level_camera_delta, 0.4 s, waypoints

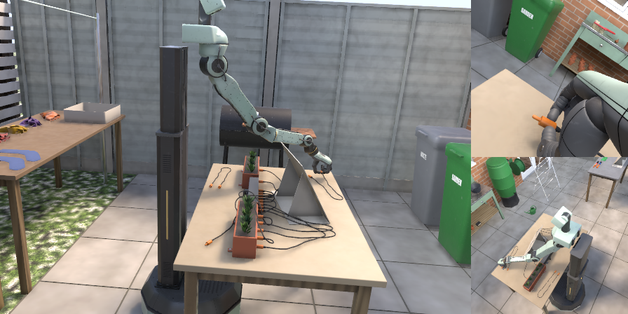R 568 779 2246, 4 99 12, 100 -5 1, 1, tips 22 40 128, 25 68 131, 8 52 79, -13 49 71. Base. Camera 803, 1 30 96, 100 -5 0

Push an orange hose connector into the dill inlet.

R500487500500500500499t501508497i501492496m500501496r500502497 B500500500
